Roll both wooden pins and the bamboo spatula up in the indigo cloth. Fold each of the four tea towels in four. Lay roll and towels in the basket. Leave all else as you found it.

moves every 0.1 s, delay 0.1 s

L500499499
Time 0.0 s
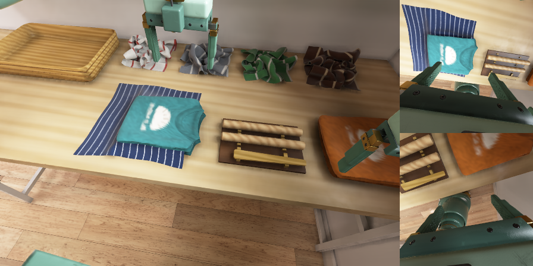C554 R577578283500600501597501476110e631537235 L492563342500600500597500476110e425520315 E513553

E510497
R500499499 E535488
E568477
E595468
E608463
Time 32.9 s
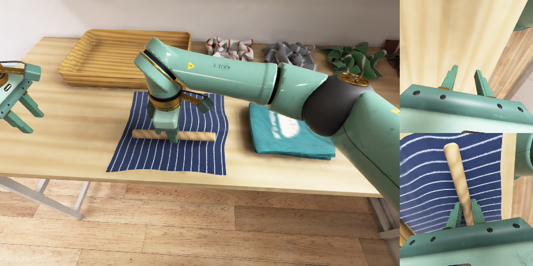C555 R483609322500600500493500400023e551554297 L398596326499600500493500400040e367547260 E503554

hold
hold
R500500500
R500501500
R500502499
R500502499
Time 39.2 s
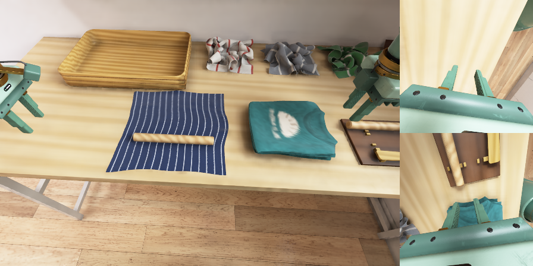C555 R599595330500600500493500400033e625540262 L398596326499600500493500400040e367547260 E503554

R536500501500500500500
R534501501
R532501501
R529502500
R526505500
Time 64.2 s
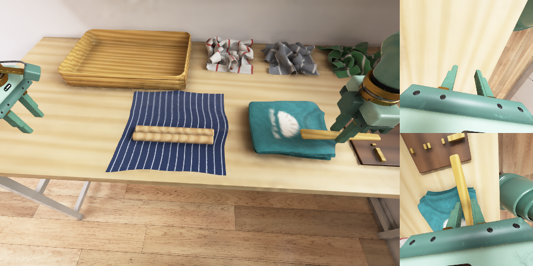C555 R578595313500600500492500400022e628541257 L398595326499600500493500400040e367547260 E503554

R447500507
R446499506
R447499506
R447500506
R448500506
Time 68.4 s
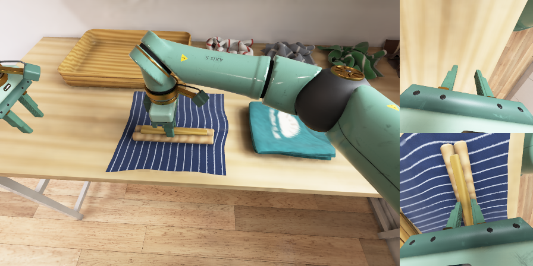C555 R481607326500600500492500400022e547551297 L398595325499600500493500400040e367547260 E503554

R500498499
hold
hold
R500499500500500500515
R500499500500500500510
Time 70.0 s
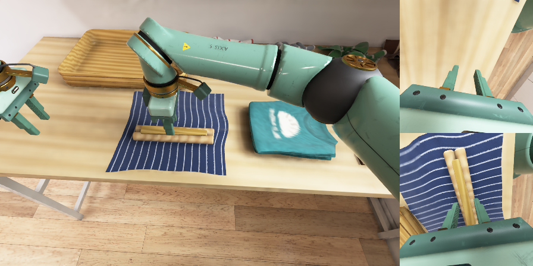C555 R482601326500600500492500400035e549547298 L403596324499600500493500400037e367548261 E503554

R505499496 L516501495
R508499494 L519501494
R510500493 L521501494
R512500491 L523502493500500499500
R514500490e516506500 L525503492
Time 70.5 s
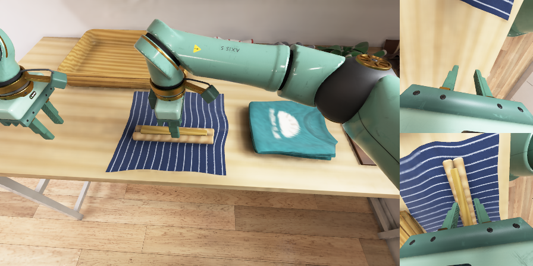C555 R486601323500600501493501400035e553547298 L413597321499600500493500400037e369549263 E503554

R515500488 L528503491
R517500487 L531503491
R519500485 L533504491
R520500485 L535504490500500499500
R521501484 L536504489
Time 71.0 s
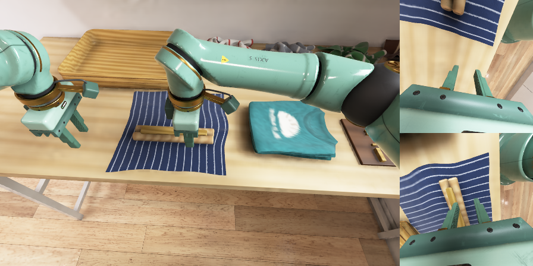C555 R495601316500600501493501400035e564550298 L430599315499600500493500400037e373552270 E503554

R523501482 L538505488
R525501481 L542505488
R524501483 L540504489501500499500
R514500489 L524502492
R504500496
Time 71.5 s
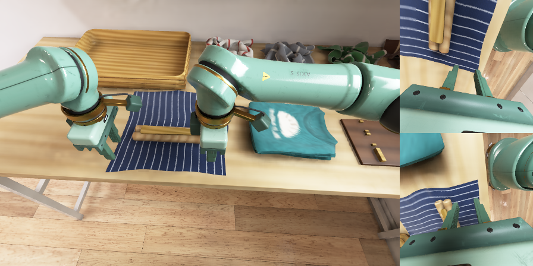C555 R507602307500600501492501400035e578551296 L450602309500600500493500400037e382556281 E503554

L500500500
L500500500
hold
hold
R501505499 L500506498
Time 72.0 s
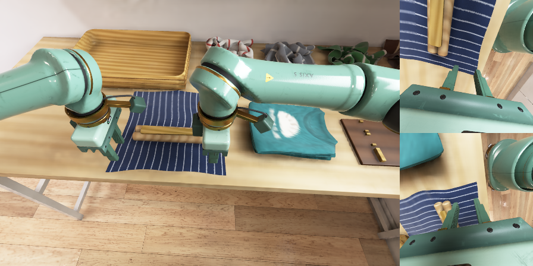C555 R507602306500600500492500400035e579551295 L451602309500600500493500400037e384557282 E503554

R503512498 L501512497
R504513497 L501513497499501500500
R503511498 L500512497
R502510498e502510497 L500511497
R501509499 L501508498
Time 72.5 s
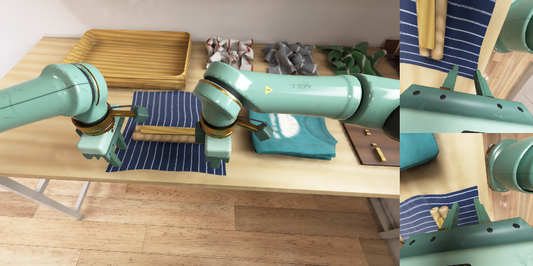C555 R509608305500600500492500400035e580554294 L451608308500600499492499400037e384560281 E503554

R501506500 L501506499
R500505499 L500506500
R500504499 L499504500
R500503500 L500503499
hold
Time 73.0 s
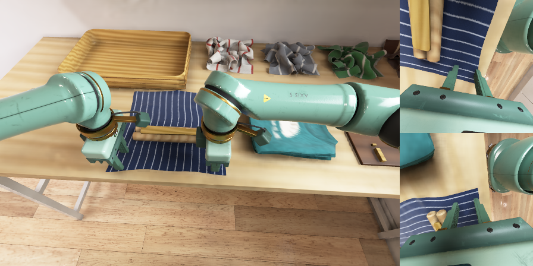C555 R509612305500600500492500400035e581557293 L451612307500600500492500400037e384562280 E503554

R500500499
hold
hold
hold
R500501500 L500501500
R500502500 L500502500
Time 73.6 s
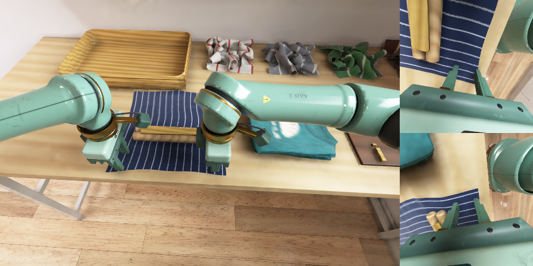C555 R509612305500600500492500400035e581558293 L451612307500600500492500400037e384563280 E503554

R500502499 L500502500
R500502499 L500502499
R500502500 L500502499
R500502500 L500502499
R500502499 L500503499500500500497
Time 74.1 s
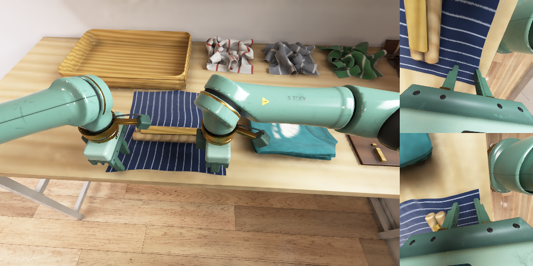C555 R509613305500600500492500400035e581558293 L452613307500600500492500400037e384563279 E503554

R500503499500500500496 L500503500500500500494
R500503500
R500503502500500500495 L500502502500500500495
R500503503
R501503503500500500495 L499503502500500500496
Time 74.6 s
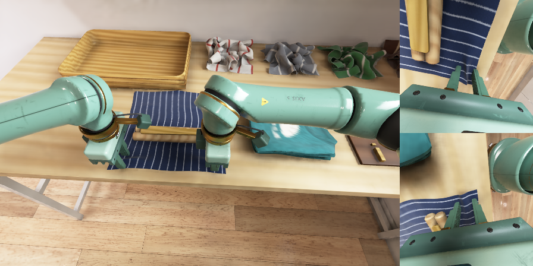C555 R509614306500600500492500400027e580559293 L452613308500600500492500400026e384563280 E503554

R501502503 L499502503
R500502503500500500496 L500502503500500500495
R500502504 L500502503
R501502503501500500495 L500503502500500501496
R501502503 L500502503
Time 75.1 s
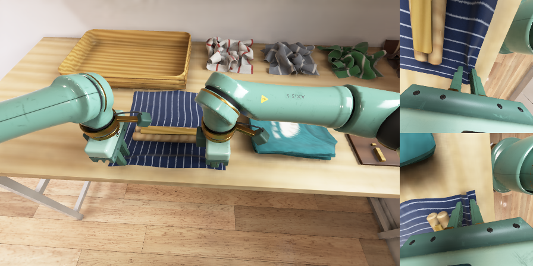C555 R509614307500600500493500400013e580559293 L452613309501600500492500400014e385564280 E503554

R500503503500500500496 L499502503500499500495
R500503503
R501502503500500500497 L500502502500500500497
R501502503 L500503503
R501502503 L500502503
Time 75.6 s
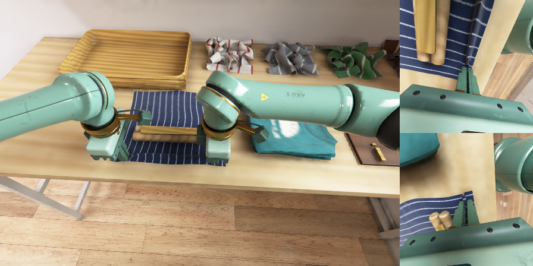C555 R509614308499600500493500400007e581558293 L452613310500600499492499400002e385563281 E503554

R500502503 L499502503
R500502503 L499502503
hold
L500503501
hold
L500502500
hold
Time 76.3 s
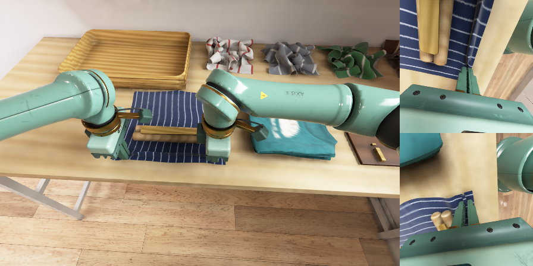C555 R509614309499600500493500400007e580558293 L452613311500600500492500400002e386564281 E503554

hold
R501499502498500499500 L500498502498500500500
R501495503497500499500 L500494503497500500500
R500491503496500500500 L500492504496500501500
R500490503496500500500 L500491503496500501500
R501492504495500500500 L500492504495500500500
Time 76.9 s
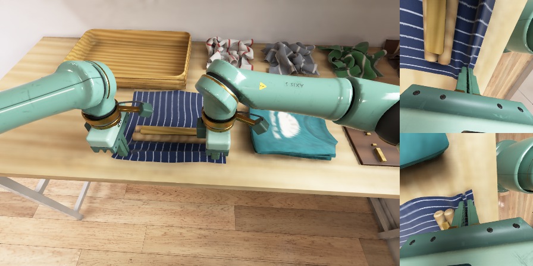C555 R509611310500600495493495400007e580556294 L452611313499600494492494400002e387562283 E503554

R501492504494501500500 L500493505495500500500
R500492504495501500500 L500493505495500501500
R500492503495500501500 L500492505494500500500
R500493503494500501500 L500493505494500500500
R500494504494500500500 L501493505495500501500
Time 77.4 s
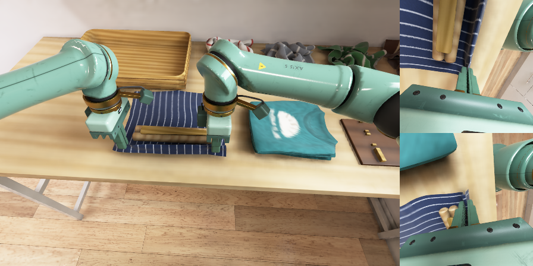C555 R510607313499599484492484402007e578554295 L452607316499599484492484402002e389558287 E503554

R500494505495500500500 L501494506495500501500
R501495505495500501500 L500495506494500500500
R500496505494500501500 L500496506494500500500
R500497505494500500500 L501497506495500500500
R501498505495500500500 L501497507495500500500
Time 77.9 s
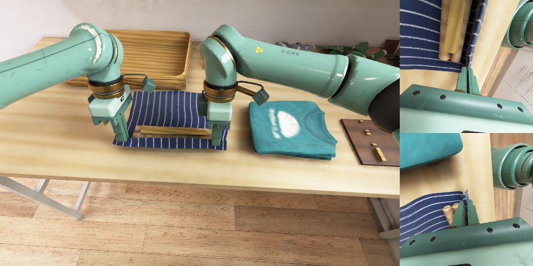C555 R510605316498596473492473404007e576551296 L452604319498596473493473404002e393555291 E503554

R501497506495500500500 L500497507494500500500
R501497506495500500500 L500498507494500501500
R500498506495500501500 L500498507495500501500
R501498506495500500500 L500498507495500500500
R501498505494500500500 L500498507495500500500
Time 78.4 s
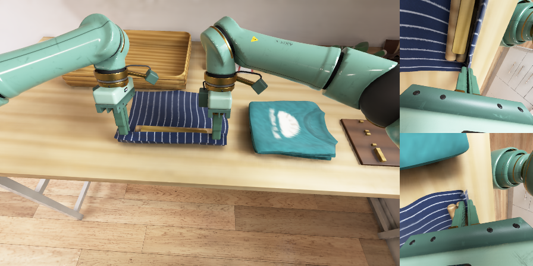C555 R510603319497593464493463407007e572549297 L452603323497593463493463407002e398553295 E503554

R501499505495500500500 L500500506495500500500
R501500505496500500500 L500500506496500501500
R500500505496500500500 L500500506496500501500
R501501505496500501500 L500501506496500500500
R501502505496500501500 L500502506496500500500
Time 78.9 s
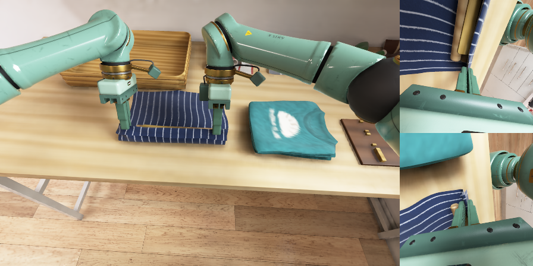C555 R511603322497589455493455411007e566548298 L452603327497589454493454411002e404551298 E503554

R501502504496500500500 L501502505496500500500
R501502504495500500500 L500503505496500501500
R500503504496500500500 L500503505496500501500
hold
hold
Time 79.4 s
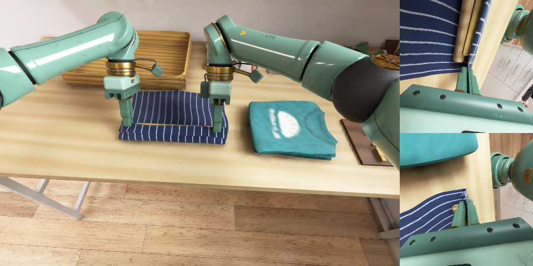C555 R511605324496585448493448415007e560547298 L453604330496585448494447415002e411551301 E503554

R500499499500500500500 L500499499500500500500
hold
hold
hold
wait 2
R501499503 L500500503
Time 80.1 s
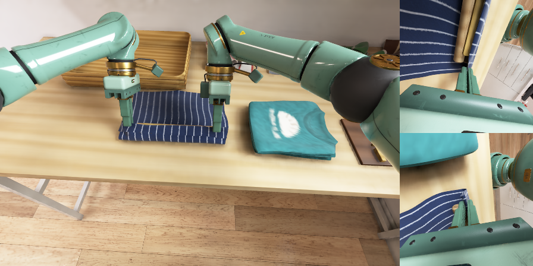C555 R511605325496585448493448415007e560548299 L453604330496585447494447415002e411551301 E503554

R501499506 L500500505
R500499506 L500499506501501500500
R500499506501500500500 L500499506
R500498506 L500499506501500500500
R500498506 L500500506
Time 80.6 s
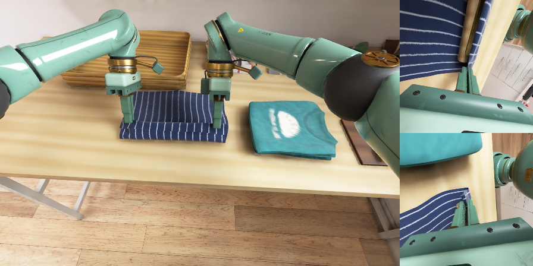C555 R511605328496585448493448415007e557547299 L453604334496585448493448415002e413551302 E503554

R500499506501500500500 L500500506501500500500
R501500506 L500499506
R501499506 L500499506501500500500
R500499507501500500500 L501499506
R500499507 L501500506501500500500
